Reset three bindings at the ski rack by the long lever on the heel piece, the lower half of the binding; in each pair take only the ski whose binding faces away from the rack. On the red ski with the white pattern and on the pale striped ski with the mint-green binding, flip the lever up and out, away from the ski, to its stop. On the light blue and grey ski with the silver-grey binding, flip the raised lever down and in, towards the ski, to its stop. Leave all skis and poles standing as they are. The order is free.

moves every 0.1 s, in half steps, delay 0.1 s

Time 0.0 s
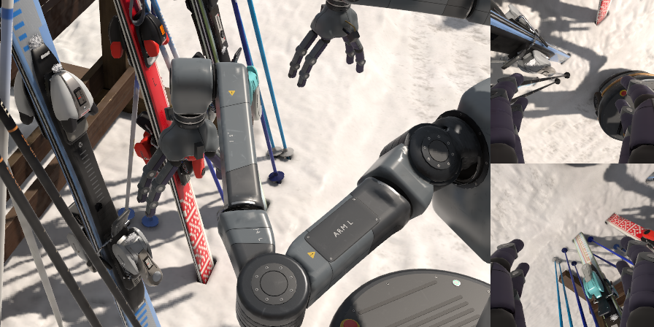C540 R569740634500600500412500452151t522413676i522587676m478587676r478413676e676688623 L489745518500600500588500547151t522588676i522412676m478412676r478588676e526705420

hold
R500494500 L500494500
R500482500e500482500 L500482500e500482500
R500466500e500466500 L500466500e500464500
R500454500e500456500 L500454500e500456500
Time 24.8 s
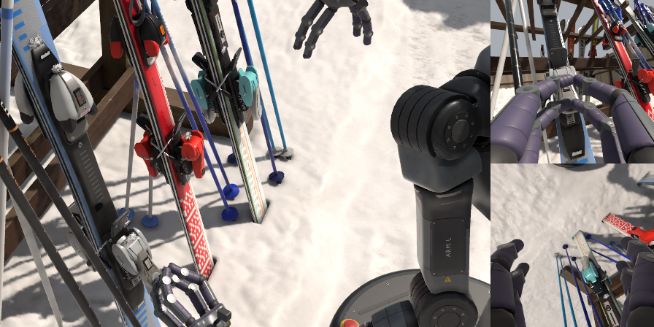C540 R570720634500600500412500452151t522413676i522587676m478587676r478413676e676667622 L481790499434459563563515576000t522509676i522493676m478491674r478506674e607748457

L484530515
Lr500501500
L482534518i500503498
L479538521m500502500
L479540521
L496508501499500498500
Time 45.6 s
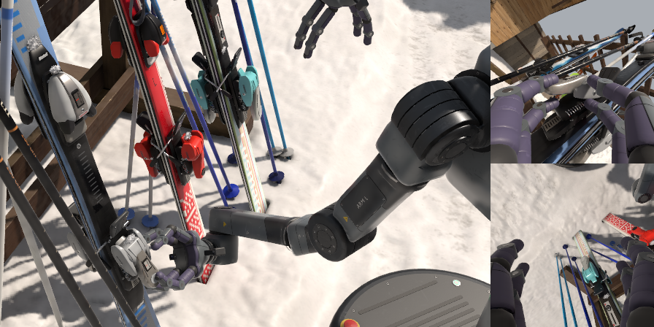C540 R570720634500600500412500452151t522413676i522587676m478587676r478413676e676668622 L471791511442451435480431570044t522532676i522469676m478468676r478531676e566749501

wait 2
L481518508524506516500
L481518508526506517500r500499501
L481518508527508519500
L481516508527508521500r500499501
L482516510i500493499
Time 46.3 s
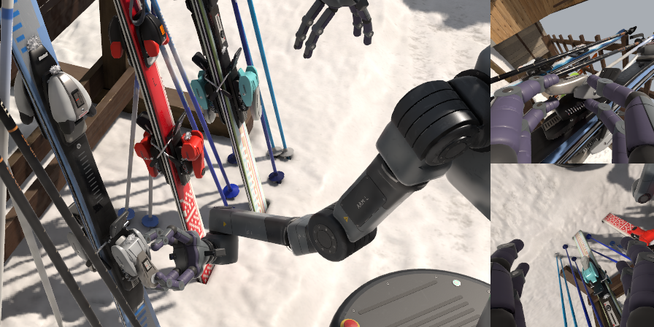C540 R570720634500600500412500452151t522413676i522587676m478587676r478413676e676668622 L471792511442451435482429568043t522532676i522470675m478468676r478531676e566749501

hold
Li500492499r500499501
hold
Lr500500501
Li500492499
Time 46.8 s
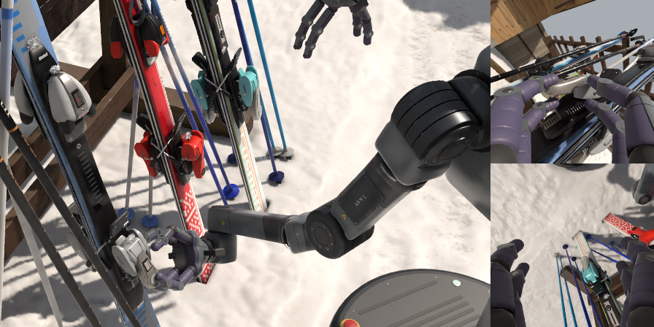C540 R570720634500600500412500452151t522413676i522587676m478587676r478413676e676668622 L471792511443452434482428567044t522532676i522469676m478468676r478531675e565748502

hold
hold
Li500492500
Lr500501502
hold
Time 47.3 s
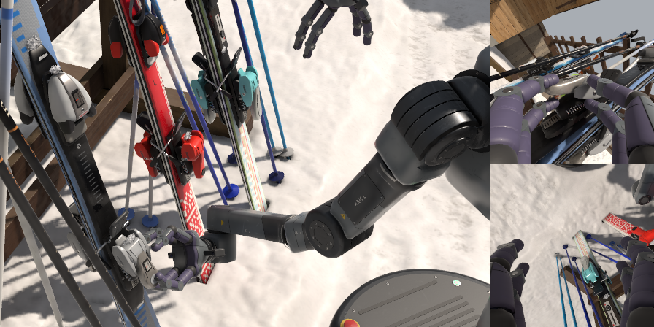C540 R570720634500600500412500452151t522413676i522587676m478587676r478413676e676668622 L471792511443452433483427567044t522532676i522469676m478468676r478531675e565748503

Li500491500
L483512507r500502501
hold
Li500498500m500502499r500501499
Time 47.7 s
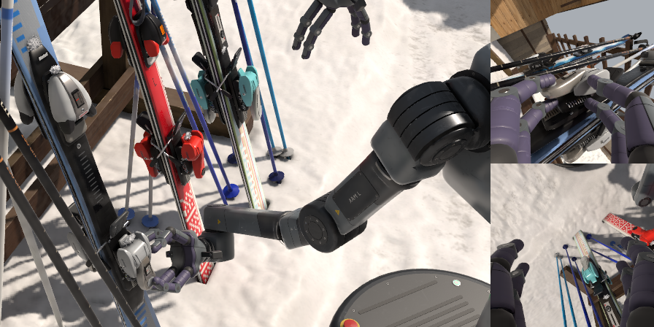C540 R569720634500600500412500453151t522413676i522587676m478587676r478413676e676668623 L470794512443454432487423563051t522533676i522462676m478466677r478531677e562747505

Li500498500r500498499
Lt500496499i500505499m500508498r500493498
Lt500494499i500509499m500511498r500491498
hold
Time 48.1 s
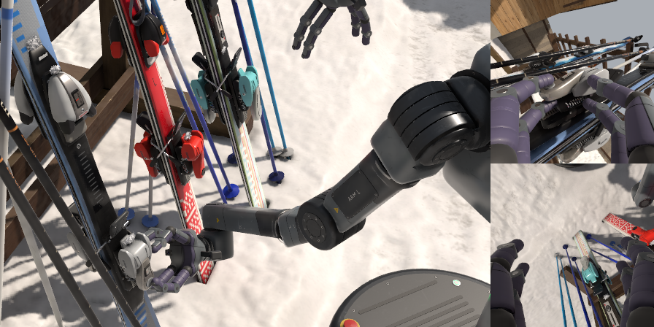C540 R569720634500600500412500452151t522413676i522587676m478587676r478413676e676667622 L470794512444454431489422561050t522532676i522463675m478465676r478527675e562746506

L497498497
hold
L498500499
L500500500500500500500t500497499i500498500m500508498r500500501
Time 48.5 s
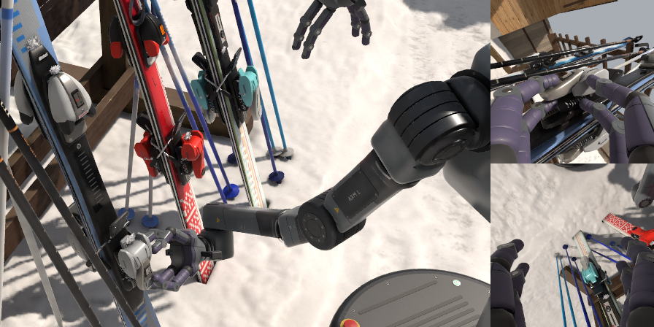C540 R569720634500600500412500452151t522413676i522587676m478587676r478413676e676667622 L470794512444454431489422561042t522531676i522469675m478466676r478522674e562746506

L504500505t500499500i500496501m500506499r500502501
L510500512i500495501m500504500r500504501
L516502518t500503500i500500501m500500501r500509501
L520504523
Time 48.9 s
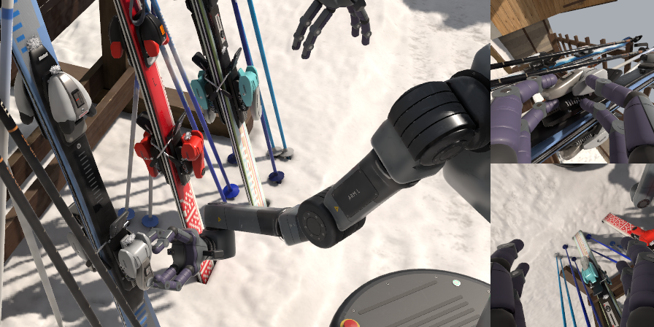C540 R569720634500600500412500452151t522413676i522587676m478587676r478413676e676668622 L471794514444454431489422561044t522530676i522466676m478469676r478524675e562746507

L526504530t500502500m500499500
L534504536r500503500
L533500534
L527498527e513494523
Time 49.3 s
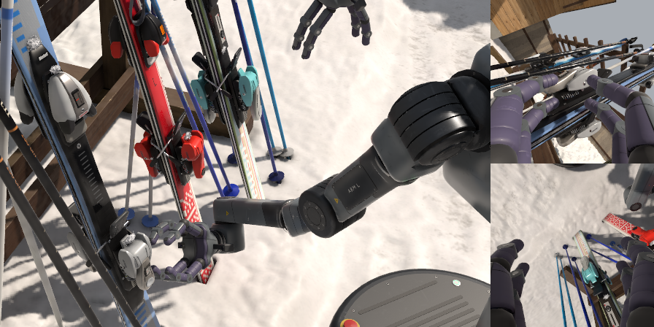C540 R569720634500600500412500452151t522413676i522587676m478587676r478413676e676668622 L477795521444454431489422561045t522532676i522468676m478468676r478531676e562744513

L517498514e512494517
L508500506e505496509
Le498498501
hold
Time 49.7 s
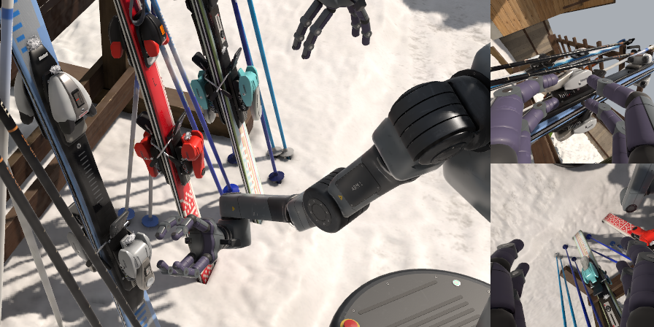C540 R569720634500600500412500452151t522413676i522587676m478587676r478413676e676667622 L480795524444454431489422561045t522532676i522468676m478468676r478532676e564743516

hold
R513500502 L495490512496506501500t500503500i500497500m500497500r500503500
R528500504 L490478528490512503500t500505500i500496500m500495500r500505500
R544500507 L485466548485518507500t500513500i500487500m500488500r500513500
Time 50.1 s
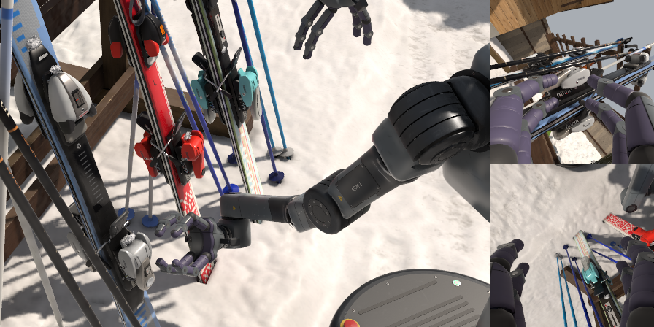C540 R571720634500600500412500452151t522413676i522587676m478587676r478413676e677668623 L480793525442452434491423563047t522534676i522467676m478467676r478533676e565743515

R551500510 L483458562480524508500t500519500i500481500m500481500r500519500
R547500509 L490456570476526509500t500522500i500477500m500477500r500523500
R535500506 L502460575476528509500
R518500503 L513464578476528509500
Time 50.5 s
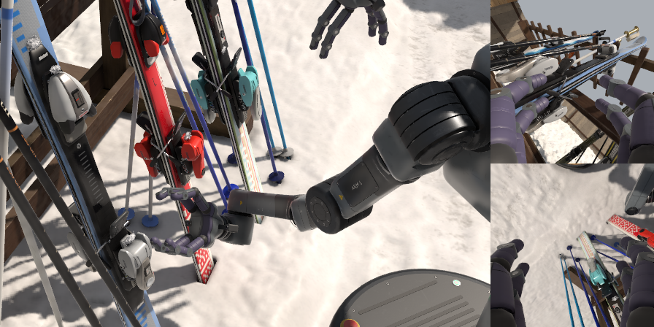C540 R581720636500600500412500452151t522413676i522587676m478587676r478413676e687669623 L477784540436440453508433574090t522556676i522446676m478446676r478554676e566744515

L523468577474528510500
L532472576474528512500
L541478571474526512500
L552484568474526512500
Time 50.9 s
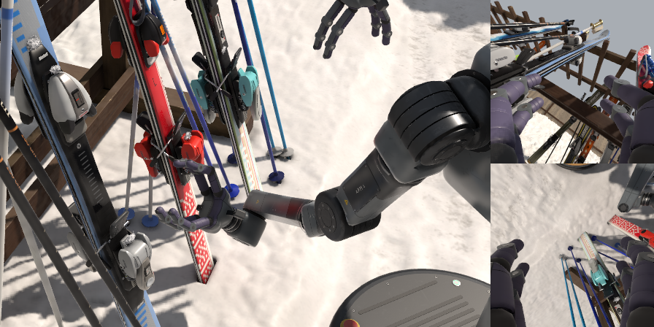C540 R582720636500600500412500452151t522413676i522587676m478587676r478413676e689669624 L482777558434428478528449581100t522560676i522441676m478440676r478560676e570746512

L561492563474526512500
L571498556474526512500
L580504549474528512500
L590510535475528514500
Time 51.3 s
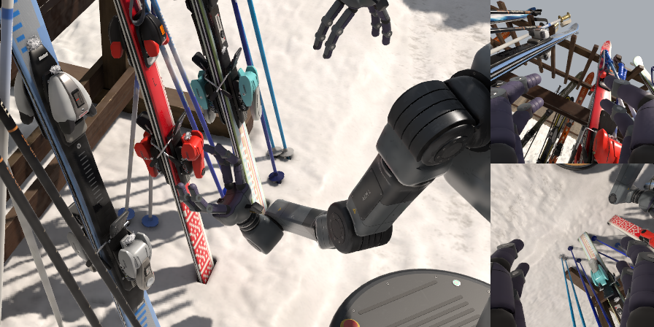C540 R582720636500600500412500452151t522413676i522587676m478587676r478413676e689669624 L497775572439421504548467582100t522560676i522440676m478440676r478560676e576749506

L595514523475528514500
L599518503475526514500
L599518482477526513500
L589512456476526516500
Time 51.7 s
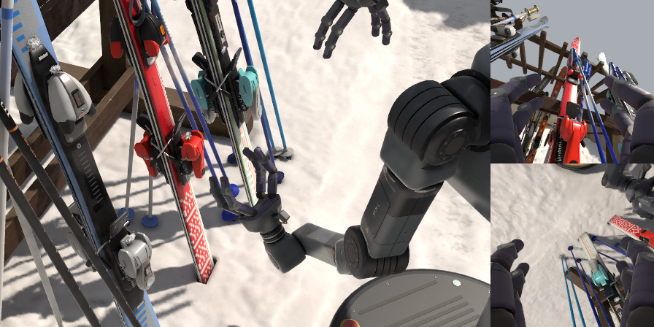C540 R582720636500600500412500452151t522413676i522587676m478587676r478413676e689669624 L518778576450419530566487574100t522560676i522440676m478440676r478560676e583753492

L573504436474522518500
L546492423473516523500
L520482423475514527500
L499476429475510528500
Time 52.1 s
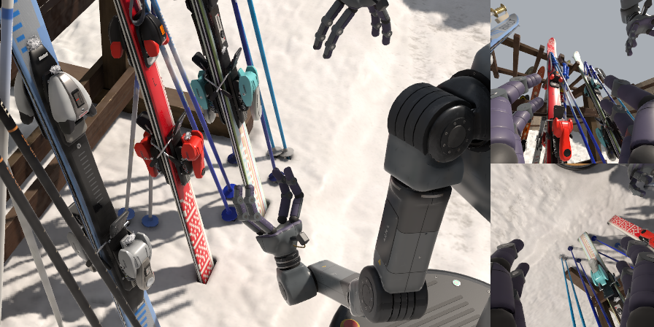C540 R582720636500600500412500452151t522413676i522587676m478587676r478413676e689669624 L532777564467421552576510564100t522560676i522440676m478440676r478560676e587753466

L488474439475506528500
L480476450475504527500
L477480459475504527500
L474484468475502527500
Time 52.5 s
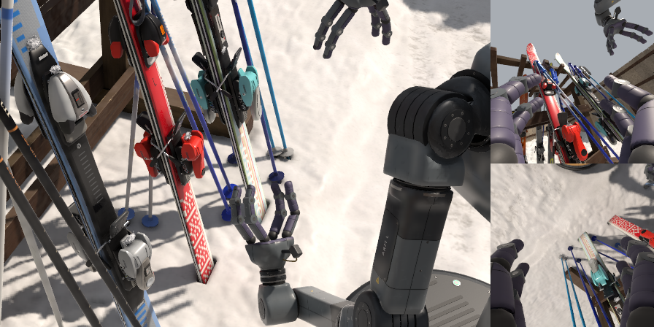C540 R582720636500600500412500452151t522413676i522587676m478587676r478413676e689669624 L530772552485428568574537556100t522560676i522440676m478440676r478560676e582746444

L474490477475502527500
L474494483472500525500
L472498490472498523500
L470504499473498523500
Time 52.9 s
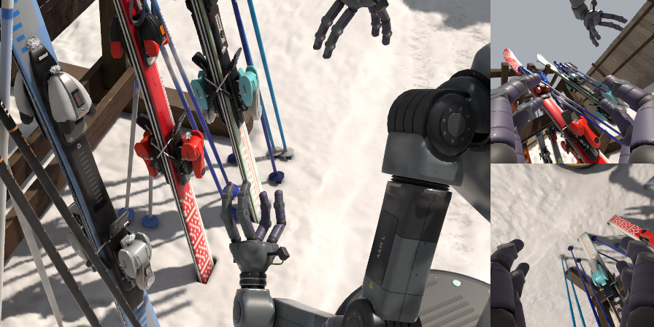C540 R582720636500600500412500452151t522413676i522587676m478587676r478413676e689669624 L525771548498442582564562545100t522560676i522440676m478440676r478560676e575738432

L468510506473498523500
L467514516472496523500
L465518523472494523500
L464524532472494525500
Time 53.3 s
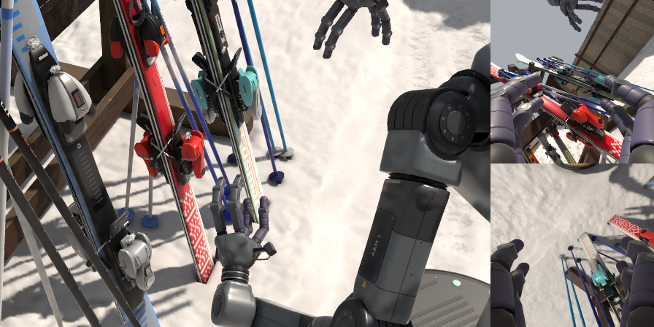C540 R582720636500600500412500452151t522413676i522587676m478587676r478413676e689669624 L518774551505461592551580532100t522560676i522440676m478440676r478560676e569733426

L459528544472492525500
L456532555472490523500
L455532564473490523500
L451532573473490523500
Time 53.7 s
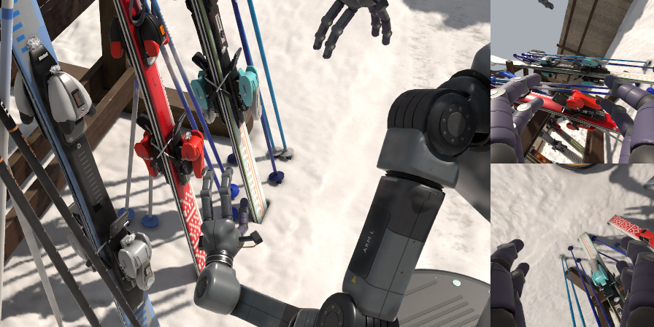C540 R582720636500600500412500452151t522413676i522587676m478587676r478413676e689669624 L509781561505481598533593517100t522560676i522440676m478440676r478560676e563733428

L450532582473488523500
L453526585475488522500
L456522582479490521500
L466514567482492516500
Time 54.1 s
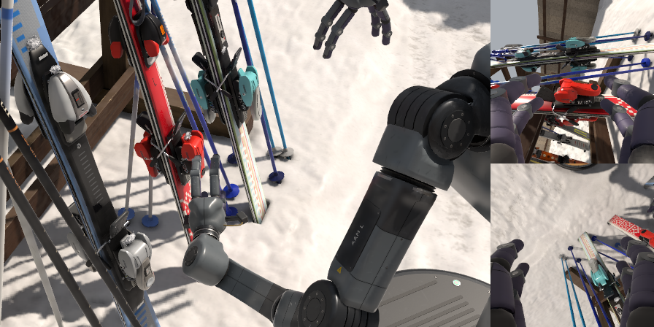C540 R582720636500600500412500452151t522413676i522587676m478587676r478413676e689669624 L499788579499498600515599502100t522560676i522440676m478440676r478560676e557737438

L477510549486494510500
L489504526
L499500509498498501500
hold
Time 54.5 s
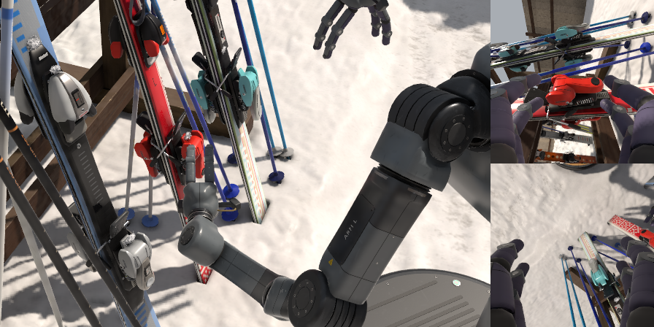C540 R582720636500600500412500452151t522413676i522587676m478587676r478413676e689669624 L494790588496505600508600495100t522560676i522440676m478440676r478560676e553739445

L499500498
L499500502
L498502515
L496502528
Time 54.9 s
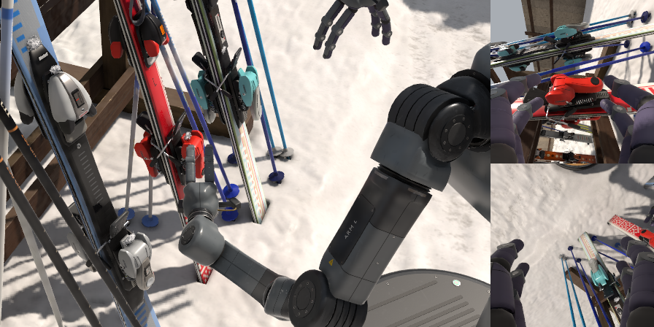C540 R582720636500600500412500452151t522413676i522587676m478587676r478413676e689669624 L494790589495505600508600495100t522560676i522440676m478440676r478560676e554739445

L494502535
L497502537
L498502536
L498500534
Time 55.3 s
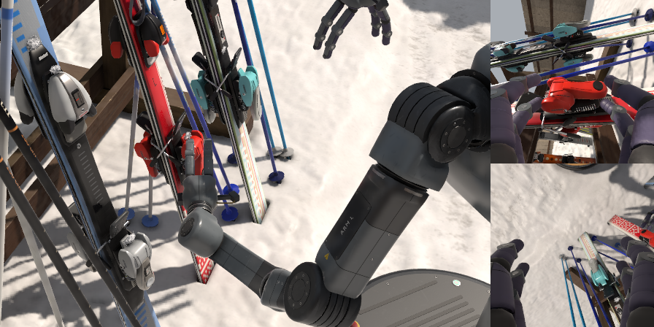C540 R582720636500600500412500452151t522413676i522587676m478587676r478413676e689669624 L493791597496505600508600495100t522560676i522440676m478440676r478560676e552741451

L497502532
L499500530
L499500517
hold
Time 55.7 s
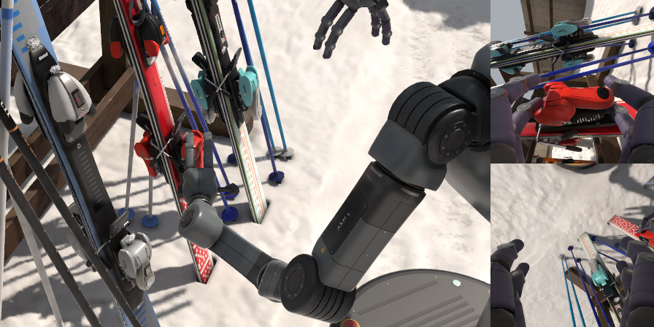C540 R582720636500600500412500452151t522413676i522587676m478587676r478413676e689669624 L493792603496505600509600495100t522560676i522440676m478440676r478562676e551742457

L500498500r500497501
hold
Lt500494500i500504500m500504500r500499500
Lt500495500i500505500r500500499
Li500505500m500504500r500501500
Li500505500m500505500r500499500
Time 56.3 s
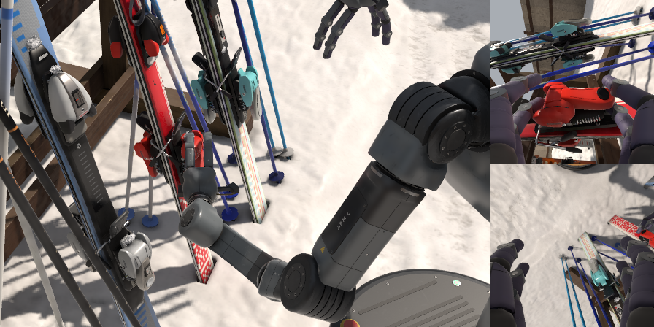C540 R582720636500600500412500452151t522413676i522587676m478587676r478413676e689669624 L493792603495506600509599495093t522556676i522443676m478443676r478563676e551743457

Lt500499500i500505500m500505500r500499500
Lm500505500r500499500
Lt500498500
Lt500497500m500499500
Lt500497500i500506500m500506500r500493501
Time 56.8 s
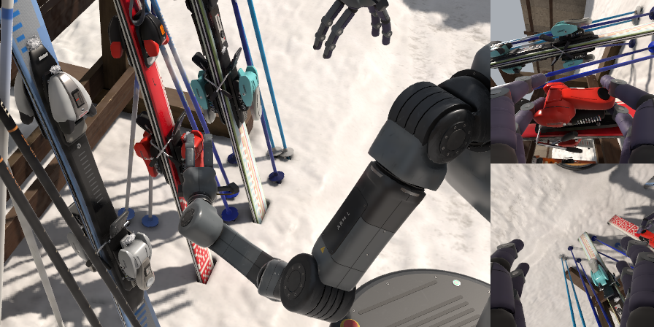C540 R582720636500600500412500452151t522413676i522587676m478587676r478413676e689669624 L493791603495505600508600495085t522554676i522449676m478447676r478563676e551743457

Lt500488499i500519498m500519498r500479500
Lt500479497i500532494m500534494r500464497
Lt500480497i500529493m500535493r500463496
Lt500509501i500483502m500501500r500488500
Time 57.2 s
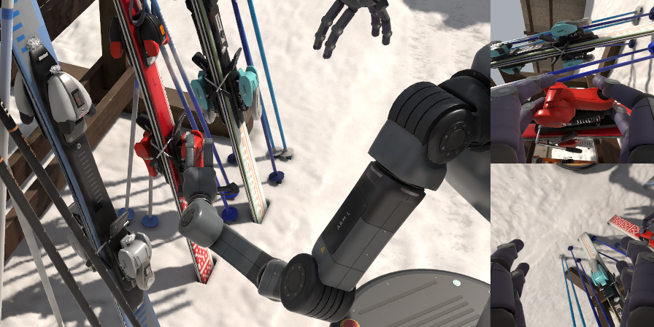C540 R582720636500600500412500452151t522413676i522587676m478587676r478413676e689669624 L493792603496506600509599495045t522537674i522472673m478449676r478560676e551743457

Lm500501500r500486500
Lr500485500
Lm500504500r500483500
Li500497500m500506500r500482499
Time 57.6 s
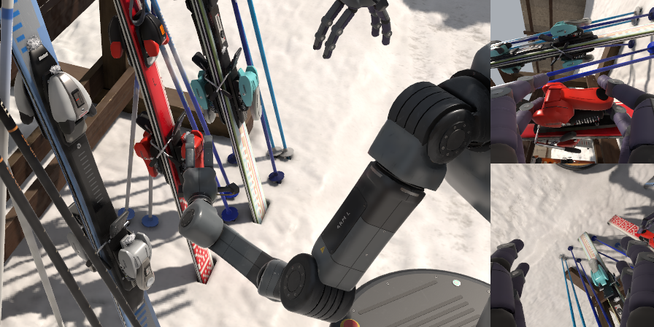C540 R582720636500600500412500452151t522413676i522587676m478587676r478413676e689669624 L493792603496506600509599495079t522550676i522451676m478445676r478559676e551743457

L498494501498500492500r500481499
L496490501495498483500m500507500r500479499
L494490502492498481500m500508500r500479499
L496490501494500481500m500508500r500478499
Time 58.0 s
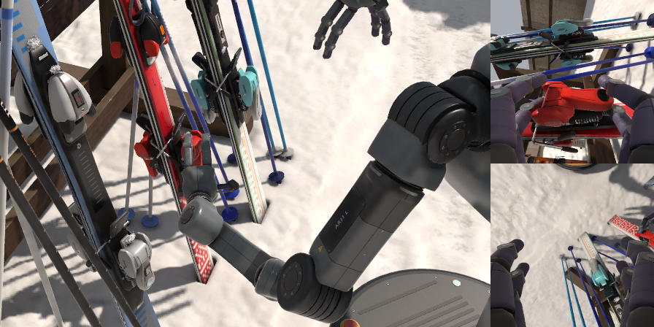C540 R582720636500600500412500452151t522413676i522587676m478587676r478413676e689669624 L492791603495509600517598492081t522550676i522450676m478446676r478557676e549741456

L498492501494500481500m500509500r500478498
L496492499494498479500r500476498
L494492500492496473500m500510500r500475498
L494490500491496469500m500511500r500474498
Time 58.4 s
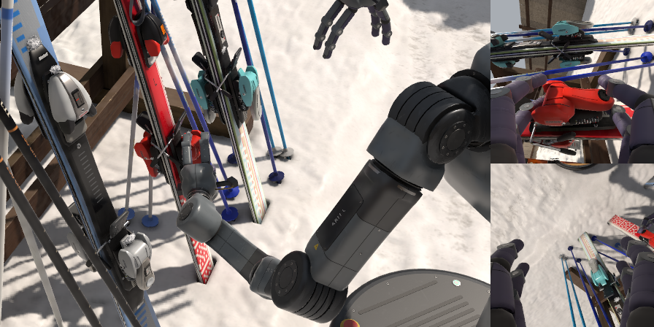C540 R582720636500600500412500452151t522413676i522587676m478587676r478413676e689669624 L493791603497510599521597490081t522550676i522450676m478446675r478557676e546740455

L494488500489496464500r500472497
L494488502487494458500m500512501r500471497
L494488502486494454500r500469496
L492488502485494450500m500513501r500467496
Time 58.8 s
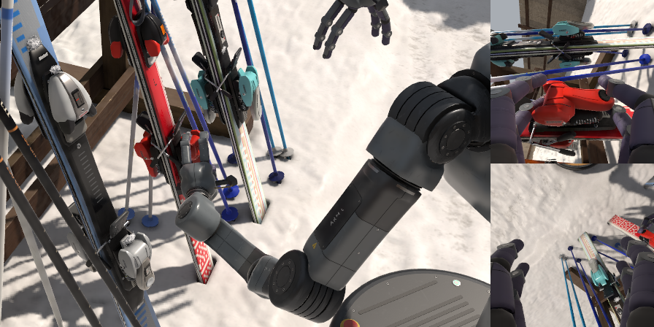C540 R582720636500600500412500452151t522413676i522587676m478587676r478413676e689669624 L493791603498511599524596489081t522550676i522450676m478446675r478558676e545739455

L492488502485494450500r500467495
L492488502484494455500m500515501r500467495
L498494501488498466500m500514500
Lr500487498
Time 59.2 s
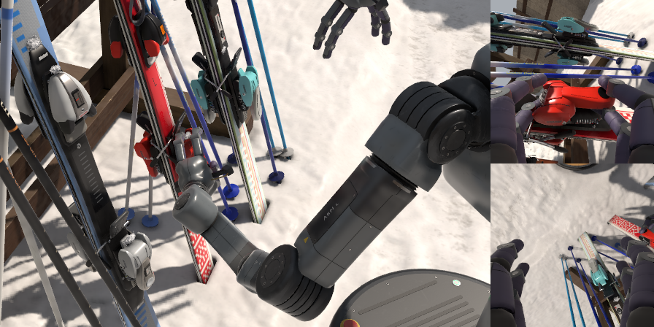C540 R582720636500600500412500452151t522413676i522587676m478587676r478413676e689669624 L491788604499517598543589485081t522550676i522450676m478448677r478533673e539734453

Lr500496500
Lm500513499r500501501
Lr500504502
L501504498499500498500r500507502
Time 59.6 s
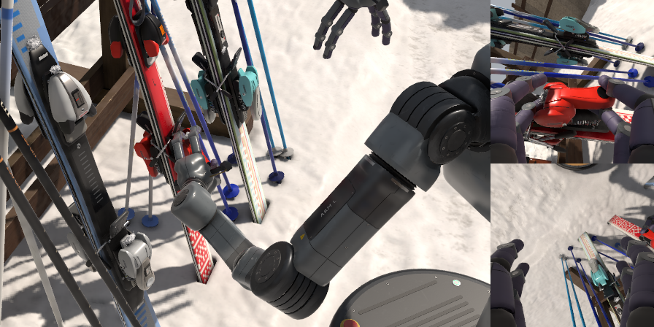C540 R582720636500600500412500452151t522413676i522587676m478587676r478413676e689669624 L491788604499519598546587484081t522550676i522450676m478449677r478533674e537732452

L501502498500500500500t500502500i500498500m500511499r500512502
L501504498500500500500t500510500i500490500m500502500r500522502
Lm500498500r500524501
Lm500496500r500520500
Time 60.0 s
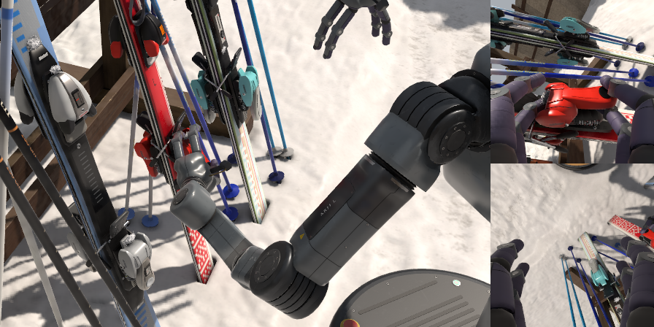C540 R582720636500600500412500452151t522413676i522587676m478587676r478413676e689669624 L491788604500519598545588484092t522556676i522445676m478450677r478549677e537732452

Lt500502500m500496499r500508499
L500502500m500496499r500501499
L501500498m500496499
L500496481m500495500r500499500
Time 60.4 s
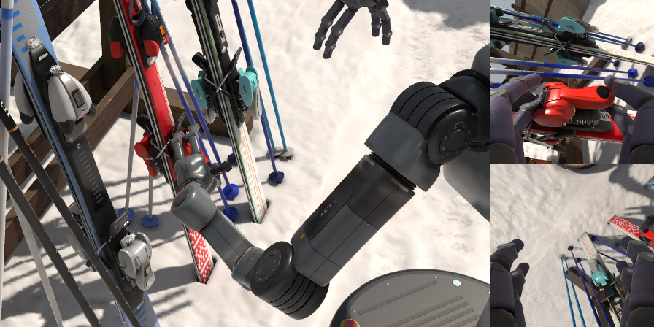C540 R582720636500600500412500452151t522413676i522587676m478587676r478413676e689669624 L491788604500519598546587484101t522560676i522440676m478445676r478561676e537732452

L501492462
L506486444
L518484436
L544478439m500499500
